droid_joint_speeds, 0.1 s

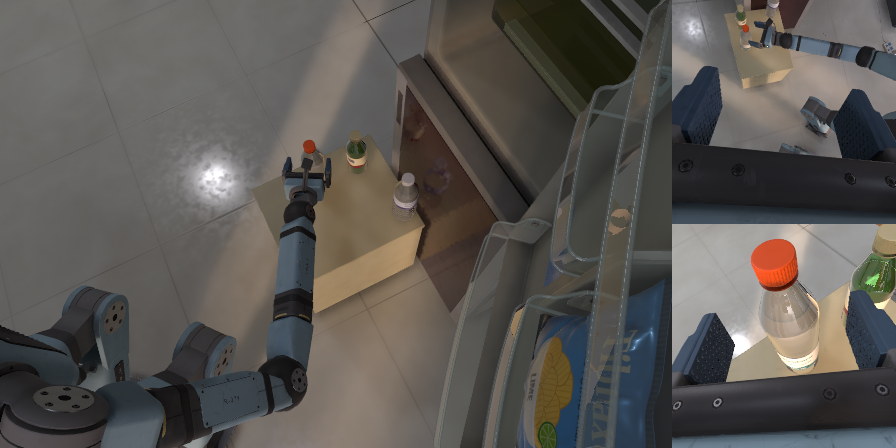R joints 20 26 -32 71 -1 -7 -145, 727 -300 616, 92 24 -30, 25 -97 0, 94. L joints 98 27 -47 98 -79 86 14, 526 64 1364, 25 -72 -65, -92 -39 8, 94. Torso joints 205. Camera 214 -645 1732, 32 19 -93, 32 -94 -8

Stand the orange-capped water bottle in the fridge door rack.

[0.28, -0.38, 0.03, -0.94, -0.20, 0.52, -0.03, 0.00, 0.00, 0.00, 0.00, 0.00, 0.00, 0.00, 0.00, 0.00, 0.001]
